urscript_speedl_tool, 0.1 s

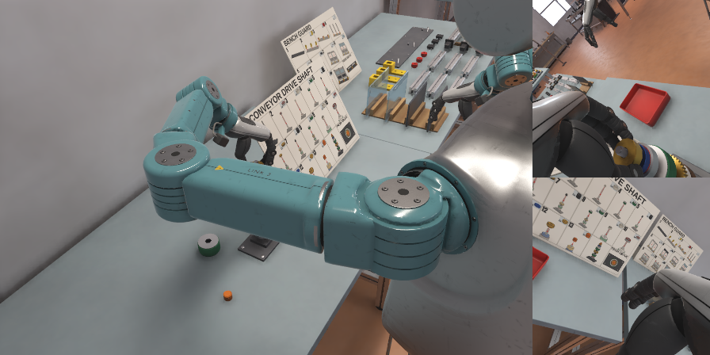R 430 631 984, 0 100 0, -54 0 84, 96, tips 15 -12 123, 21 106 124, 4 106 125. L -60 603 821, -2 100 -1, -86 -2 -51, 25, tips 15 -27 124, 24 -67 125, 6 -67 124. Base. Camera 844, -4 61 79, 100 6 0

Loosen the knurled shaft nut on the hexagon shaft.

speedl(in_tool([0.000, 0.000, 0.000, 0.00, 0.00, 0.00]), a=5) # right
rq_move(0) # right
set_thumb([0.000, 0.000, 0.000]) # right
set_index([0.000, 0.000, 0.000]) # right
set_middle([0.000, 0.000, 0.000]) # right
speedl(in_tool([-0.008, 0.004, 0.000, -0.01, 0.06, -1.69]), a=5) # left
rq_move(228) # left
set_thumb([0.000, 0.000, 0.000]) # left
set_index([0.000, 0.000, 0.000]) # left
set_middle([0.000, 0.000, 0.000]) # left
set_base([0.000, 0.000, 0.00])
